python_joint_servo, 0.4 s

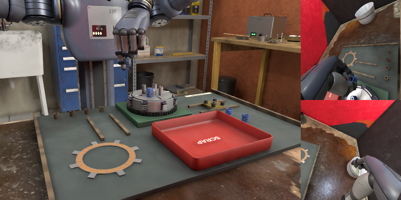R joints 107 70 -69 118 -103 106 -117, 461 -346 297, 0 0 -100, 92 -39 0, 96, tips 15 -12 123, 21 106 124, 4 106 125, -13 107 122, -28 104 102. L joints 118 24 -108 118 78 -51 61, 450 -34 154, 0 0 -100, -75 66 0, 5, tips 15 -32 124, 16 -60 125, 6 -44 63, -10 -42 56, -22 -41 51. Torso joints 529. Camera 1061 -232 268, -87 38 -31, 40 92 2
right.servo_j([1.870, 1.224, -1.206, 2.059, -1.796, 1.851, -2.040])
right.gripper.move(0.096)
right.move_thumb(0.015, -0.012, 0.123)
right.move_index(0.021, 0.106, 0.124)
right.move_middle(0.004, 0.106, 0.125)
right.move_ring(-0.013, 0.107, 0.122)
right.move_little(-0.028, 0.104, 0.102)
left.servo_j([2.057, 0.426, -1.882, 2.056, 1.353, -0.892, 1.060])
left.gripper.move(0.005)
left.move_thumb(0.015, -0.032, 0.124)
left.move_index(0.016, -0.060, 0.125)
left.move_middle(0.006, -0.044, 0.063)
left.move_ring(-0.010, -0.042, 0.056)
left.move_little(-0.022, -0.041, 0.051)
torso.move(0.529)

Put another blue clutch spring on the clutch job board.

right.servo_j([1.869, 1.224, -1.207, 2.058, -1.797, 1.850, -2.040])
left.servo_j([1.953, 0.138, -1.887, 1.780, 1.302, -0.868, 1.111])
left.gripper.move(0.000)
left.move_thumb(0.016, -0.041, 0.121)
left.move_index(0.017, -0.051, 0.123)
left.move_middle(0.006, -0.045, 0.062)
left.move_ring(-0.011, -0.043, 0.056)
left.move_little(-0.021, -0.042, 0.050)
